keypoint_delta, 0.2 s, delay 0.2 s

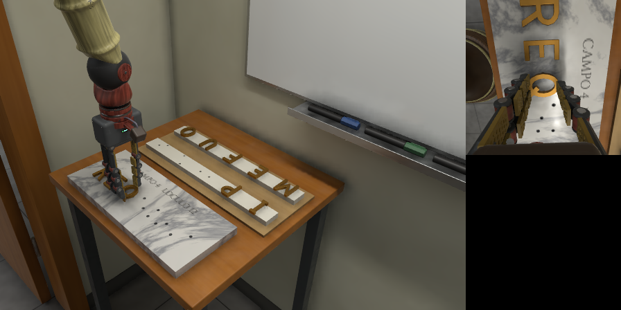R -230 580 735, 0 100 -1, 69 1 72, 39. Camera 633, 1 56 83, 100 -2 0

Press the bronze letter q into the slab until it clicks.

R500508500500499499500499499
